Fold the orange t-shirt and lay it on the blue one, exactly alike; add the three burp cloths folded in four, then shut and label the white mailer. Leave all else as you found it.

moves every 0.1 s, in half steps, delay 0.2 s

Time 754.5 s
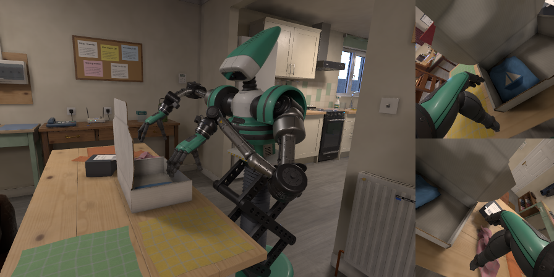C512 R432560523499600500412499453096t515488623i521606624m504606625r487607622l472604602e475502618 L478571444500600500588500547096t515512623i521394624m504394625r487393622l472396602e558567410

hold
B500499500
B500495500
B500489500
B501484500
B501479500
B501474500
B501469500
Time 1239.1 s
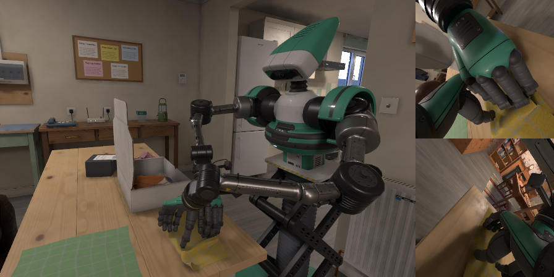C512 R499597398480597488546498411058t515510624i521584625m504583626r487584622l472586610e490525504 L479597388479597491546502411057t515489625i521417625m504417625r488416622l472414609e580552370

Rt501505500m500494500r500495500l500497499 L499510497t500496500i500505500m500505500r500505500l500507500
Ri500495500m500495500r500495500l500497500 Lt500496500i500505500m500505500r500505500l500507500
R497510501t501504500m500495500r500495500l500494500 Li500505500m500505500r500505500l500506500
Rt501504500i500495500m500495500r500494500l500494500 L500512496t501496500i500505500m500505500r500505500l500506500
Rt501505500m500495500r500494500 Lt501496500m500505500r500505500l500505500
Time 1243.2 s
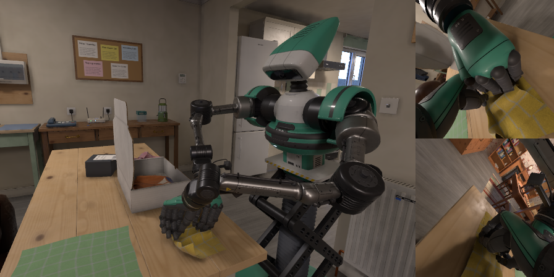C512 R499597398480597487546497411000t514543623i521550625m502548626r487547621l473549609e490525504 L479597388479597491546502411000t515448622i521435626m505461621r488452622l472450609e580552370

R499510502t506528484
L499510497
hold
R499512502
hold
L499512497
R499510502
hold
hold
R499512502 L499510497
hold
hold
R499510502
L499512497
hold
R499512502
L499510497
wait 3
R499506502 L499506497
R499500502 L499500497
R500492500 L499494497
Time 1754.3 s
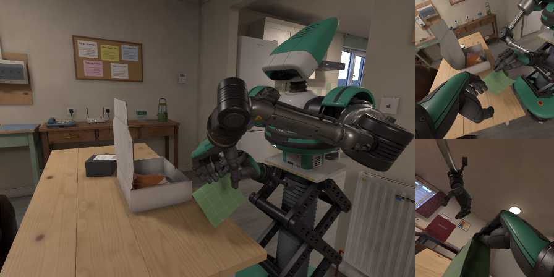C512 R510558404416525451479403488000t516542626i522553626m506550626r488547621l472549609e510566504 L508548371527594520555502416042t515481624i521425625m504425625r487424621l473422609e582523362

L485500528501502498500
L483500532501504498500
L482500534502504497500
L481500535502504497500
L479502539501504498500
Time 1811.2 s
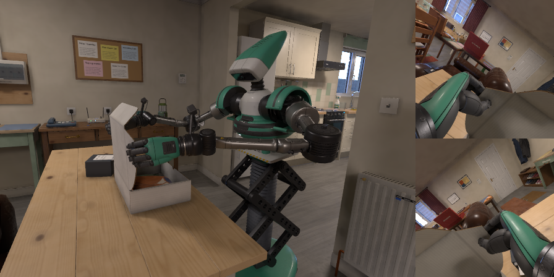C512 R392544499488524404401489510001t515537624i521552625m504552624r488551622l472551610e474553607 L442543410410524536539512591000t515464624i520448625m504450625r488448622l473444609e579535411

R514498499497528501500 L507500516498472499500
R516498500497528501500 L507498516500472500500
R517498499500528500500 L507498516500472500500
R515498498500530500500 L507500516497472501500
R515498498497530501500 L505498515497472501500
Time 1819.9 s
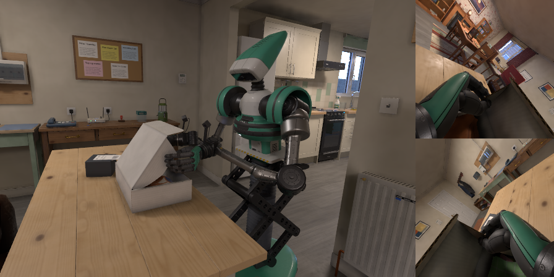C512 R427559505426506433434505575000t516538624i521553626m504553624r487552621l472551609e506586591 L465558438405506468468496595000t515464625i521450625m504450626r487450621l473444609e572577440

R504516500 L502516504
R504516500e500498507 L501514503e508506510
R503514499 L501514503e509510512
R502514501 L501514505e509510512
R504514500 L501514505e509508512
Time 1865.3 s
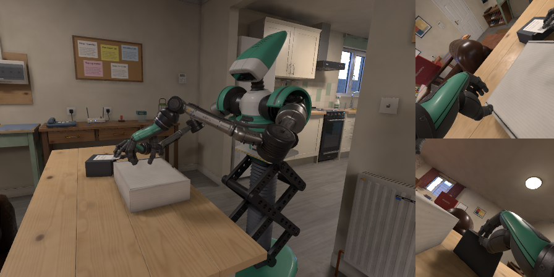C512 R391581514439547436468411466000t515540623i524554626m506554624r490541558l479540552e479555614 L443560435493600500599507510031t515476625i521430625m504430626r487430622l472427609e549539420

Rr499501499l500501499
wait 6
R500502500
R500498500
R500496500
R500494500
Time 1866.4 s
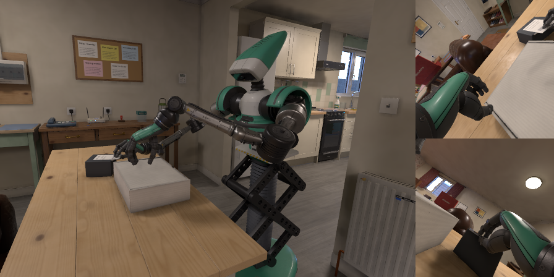C512 R391581514439547436468412466000t515541623i524554626m506554624r490542556l478542551e479555614 L443560435493600500599507510031t515476625i521430625m504430626r487430622l472427609e549539420

R500492500500500500500
R500490500
R502490501
R502490501
R502490501
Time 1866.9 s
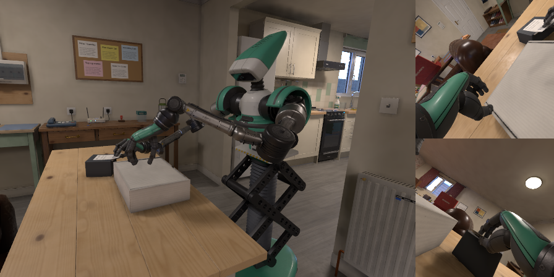C512 R391580514439547436468412466000t515540624i524554625m506552624r490542556l478542551e479554615 L443560435493600500599507510031t515476625i521430625m504430626r487430622l472427609e549539420

R502488501
R502490501
R500492500
hold
hold
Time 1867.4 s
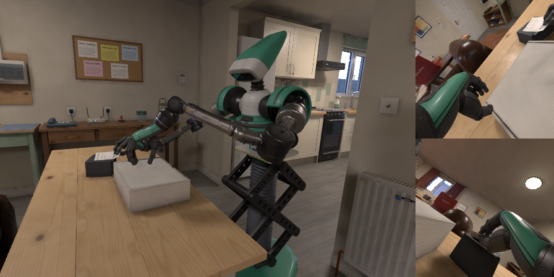C512 R391577514439547436468412466000t515541623i524552625m506553624r490542556l478542551e479554616 L443560435493600500599507510031t515476625i521430625m504430626r487430622l472427609e549539420

hold
R502490501
R504478500
R506472501
R506470501
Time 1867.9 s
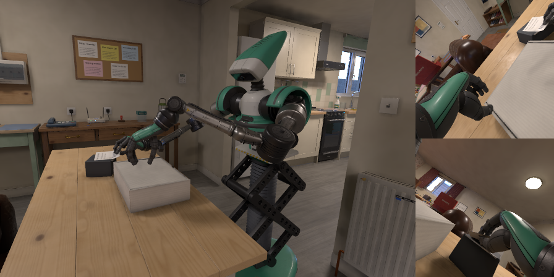C512 R391576514439547436468412466000t515541623i524552625m506553624r490542556l478542551e479553616 L443560435493600500599507510031t515476625i521430625m504430626r487430622l472427609e549539420

R509468501497498501500
R514466499496496502500
R520466498495494504500
R525468497495492504500
R527474493495492504500t500510496m500495498r500501500
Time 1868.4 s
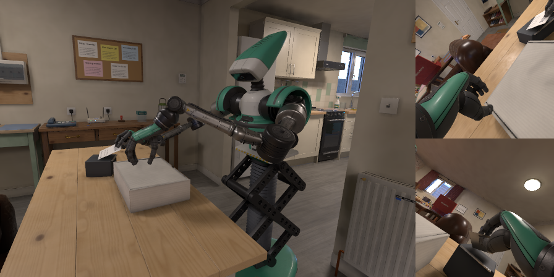C512 R394568514439545435469411467000t515541623i524552625m506553624r490542556l478542551e480551619 L443560435493600500599507510031t515476625i521430625m504430626r487430622l472427609e549539420

R529478492494492506500
R531484488495492504500
R531488488496492502500
R532488486495492504500
R532490486495492504500
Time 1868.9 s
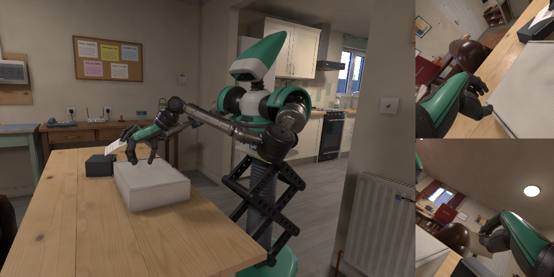C512 R401561512442540429475408469000t515541623i524552625m506553624r490543556l478542551e480549622 L443560435493600500599507510031t515476625i521430625m504430626r487430622l472427609e549539420

R532492486496492502500
R530494485496494502500
R527496486496494502500
R522498487497496501500
R514498492
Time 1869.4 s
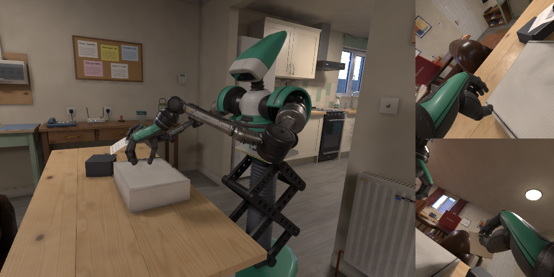C512 R410558508446535424480407471000t515541623i524552625m506553624r490543556l478542551e481548623 L443560435493600500599507510031t515476625i521430625m504430626r487430622l472427609e549539420

R507500497500498500500
R500500500
hold
hold
hold
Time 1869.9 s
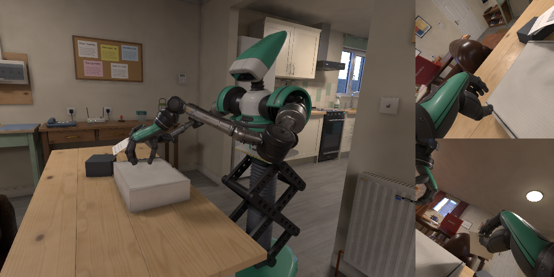C512 R413558506448534422481406471000t515541623i524551625m506553624r490543556l478542551e481549623 L443560435493600500599507510031t515476625i521430625m504430626r487430622l472427609e549539420

R507496492498500499500 L498498499500508500500
R514494485498500496500 L494498499500514500500
R518492483496498495500 L493500500500518500500
R519492481496498495500i499494498 L494500499498520499500
R522492478496498495500 L493498500498522499500
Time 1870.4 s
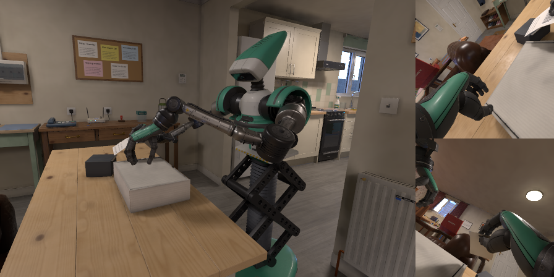C512 R414558504448534422480406472000t515541623i524551625m506553624r490543556l478542551e481550622 L442560435493600500600507505031t515476625i521430625m504430626r487430622l472427609e549539420

R523492477496498495500 L493498500500524500500
R523494477496498495500 L492498502500526500500
R525494473496498495500 L492498502501526498500
R525496473496498495500 L493500503501528498500
R527496472494496494500 L493500503498528499500
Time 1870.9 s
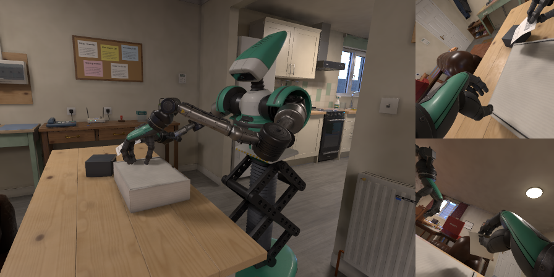C512 R420556498451533419476406476000t515541623i524551625m506553624r490543556l478542551e482553619 L440559435494600500598506483031t515476625i521430625m504430626r487430622l472427609e546538422

R529498471495496492500 L493498503498528499500
R529498471495498492500 L494498506501530498500
R529498471494498494500 L496500507501530498500
R529500471496498495500 L496500507498530499500
R530502469496498495500 L497500505498530499500
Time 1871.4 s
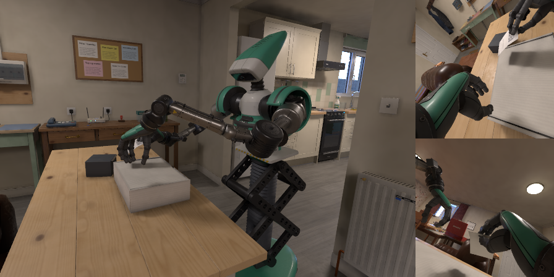C512 R427555490455533417471407479000t515541623i524551625m506553624r490543556l478542551e482559615 L438560436496600502590504457031t515476625i521430625m504430626r487430622l472427609e541536425

R529504471496498495500e499514478 L498502508500528500500
R528506473496498495500 L497502510500528500500
R527506472496498495500 L498502508498526499500
R525510473498498496500 L499504509498526499500
R524510475498498496500 L499504509500524500500
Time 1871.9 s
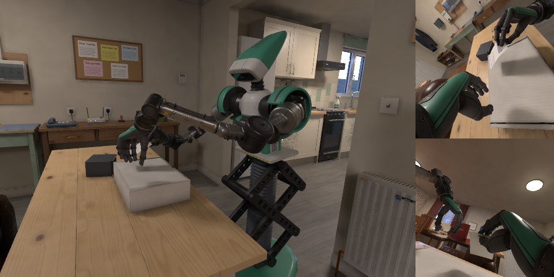C512 R435556482458531414467407483000t515541623i524551625m506553624r490543556l478542551e483564609 L437560438497600502575504434031t515476625i521430625m504430626r487430622l472427609e534534429

R523510477496498495500 L499504509500522500500
R522510478496498495500 L499504509498520499500
R520510482498498496500 L499504509498518499500
R518508483 L500502507500516500500
R511504490 L500502504501510498500
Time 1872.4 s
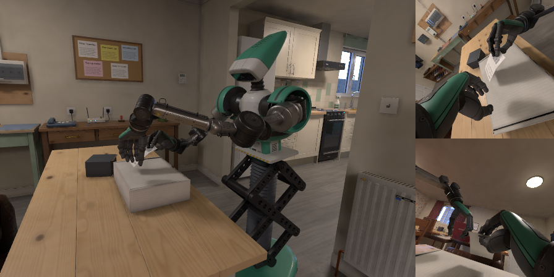C512 R441559475461530413463408485000t515541623i524551625m506553624r490543556l478542551e485569603 L437562441498600502558503419031t515476625i521430625m504430626r487430622l472427609e529530434

Rt501510496i498495498m500494497
hold
hold
hold
R500500500
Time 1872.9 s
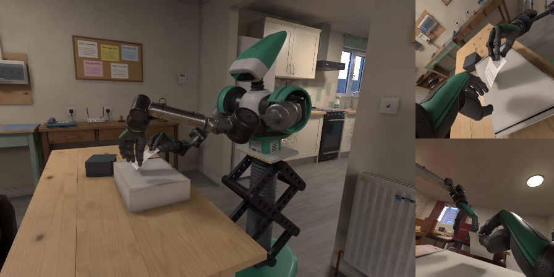C512 R444560472462530412462408485000t515541623i524551625m507552624r490543556l478542551e485570601 L437562442499600502552502414031t515476625i521430625m504430626r487430622l472427609e526528437

R500504500498500499500
R500508500
R500510500
R500510500
R500512500501500498500
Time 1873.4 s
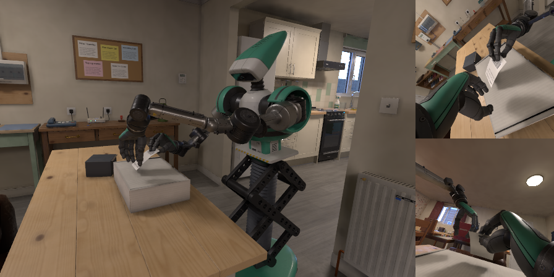C512 R444561472462529412462409486000t515541623i524551625m507552624r490543556l478542551e486571601 L437562442499600502552502415031t515476625i521430625m504430626r487430622l472427609e526528437

R500510500
R500510500501500498500 L502498501
R500510500
R502510501501500498500
R502510501502500497500
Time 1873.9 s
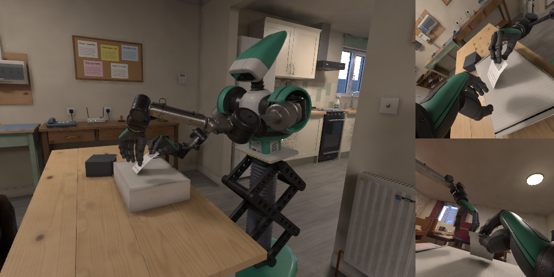C512 R444564472462530412461409485000t515541623i524551625m507552624r490543556l478542551e486571601 L437562442499600502552502415031t515476625i521430625m504430626r487430622l472427609e526529437

R503510502503500495500
R505508503504498493500
R507508504504498493500
R505508503506500494500
R505508503505502496500
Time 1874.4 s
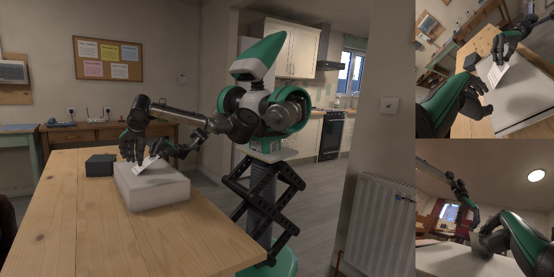C512 R444567473464533413458411483000t515541623i524551625m507552624r490543556l478542551e487571602 L437562442499600502552502415031t515476625i521430625m504430626r487430622l472427609e526529437

R505506503503500495500
R505508503503500495500
R502508504503500495500
R503510502503500495500
R503510502503500495500
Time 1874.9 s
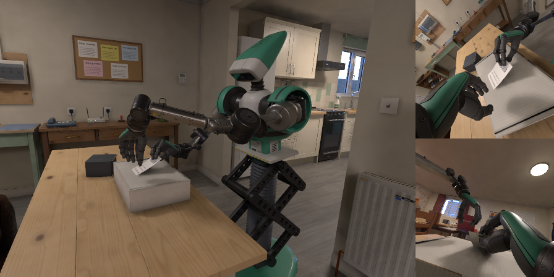C512 R446569473466539414453414480000t515541623i524551625m507552624r490543556l478542551e487571603 L437562442499600502552502415031t515476625i521430625m504430626r487430622l472427609e526529437

R503510502504500493500
R502510501504500493500
R502508501504500493500
R502510501503500495500
R502510501502500497500
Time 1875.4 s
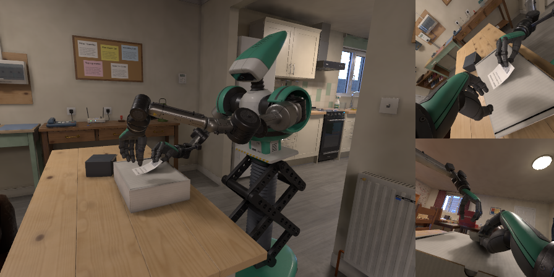C512 R446572474468543416448417477000t515541623i524551625m507552624r490543556l478542551e487571604 L437562442499600502552502415031t515476625i521430625m504430626r487430622l472427609e526529437

R502508501502500497500
R500504500
hold
Rt502510497i499496499m499494497
hold
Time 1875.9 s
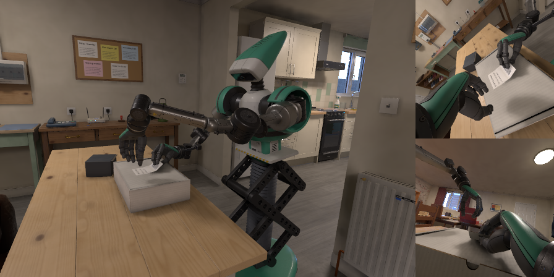C512 R447575474470546416445420476000t515541623i524551625m507552624r490543556l478542551e487570604 L437562442499600502552502415031t515476625i521430625m504430626r487430622l472427609e526529437

hold
hold
R502500501
Re495494501
R503498499t502511496i498494498
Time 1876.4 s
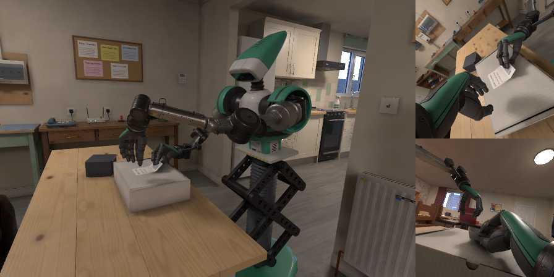C512 R447575474470546417445420476000t515541624i524552626m507552624r490543556l478542551e487570604 L437562442499600502552502415031t515476625i521430625m504430626r487430622l472427609e526529437

hold
hold
hold
L498502511
L494506522
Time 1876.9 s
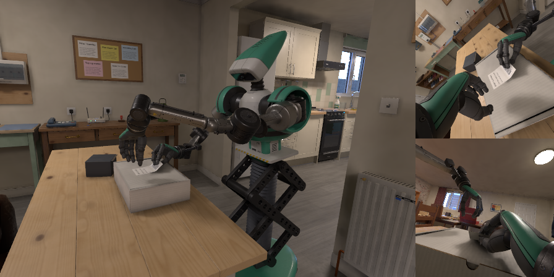C512 R447575474470546417445420476000t515541624i523551626m507552624r490543556l478542551e486570604 L437562442499600502552502415031t515476625i521430625m504430626r487430622l472427609e526529437

L491510530
L491510534
L492512537497500501500
L492514540
L490516543
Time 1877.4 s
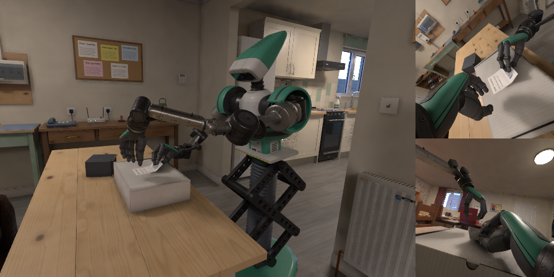C512 R447575474470546416445420476000t515541624i523551626m507552624r490543556l478542551e486570604 L435564448499600502552502415031t515476625i521430625m504430626r487430622l472427609e526531438

L487518544e493506512
L488518542e491506511
L490516540e493508512
L493522531
R500498500 L496522519
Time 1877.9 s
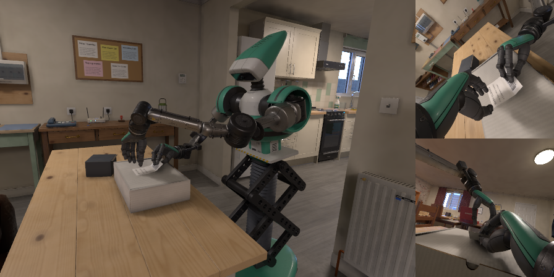C512 R447575474470546416445420476000t515541624i523551626m507552624r490543556l478542551e486570604 L432568459499600501552501415031t515476625i521430625m504430626r487430622l472427609e524533441

L498526511
L499526506
L498516503
L500506500
hold
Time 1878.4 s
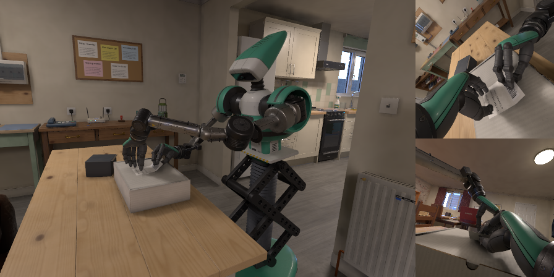C512 R447575474470546416445420476000t515541624i523551626m507552624r490543556l478542551e486570604 L431575464499600501552501415031t515476625i521430625m504430626r487430622l472427609e524537443

hold
L502498501
hold
L500500500
L500504500
L500504500
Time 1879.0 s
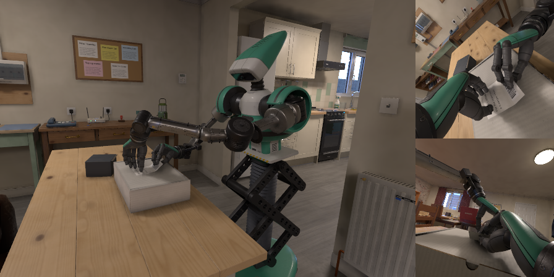C512 R447575474470546416445420476000t515541624i523551626m507552624r490543556l478542551e486570604 L431576464499600501552501415031t515476625i521430625m504430626r487430622l472427609e524537443

L500504500
L500504500
L502506501
L502506501
Rt501511496i499495498 L500506500
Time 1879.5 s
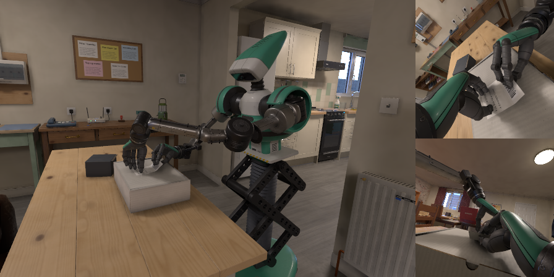C512 R447575474470546416445420476000t515541624i523551626m507552624r490543556l478542551e486570604 L431577464499600501552501415031t515476625i521430625m504430626r487430622l472427609e524537444

hold
hold
hold
hold
hold
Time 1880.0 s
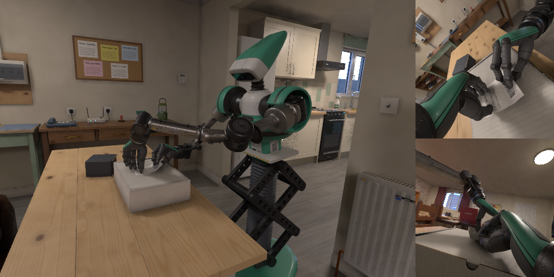C512 R447575474470546416445420476000t515541624i524552626m507552624r490543556l478542551e486570604 L431577465499600501552501415031t515476625i521430625m504430626r487430622l472427609e524537444

Lt501500499
hold
hold
Lm500499500
hold
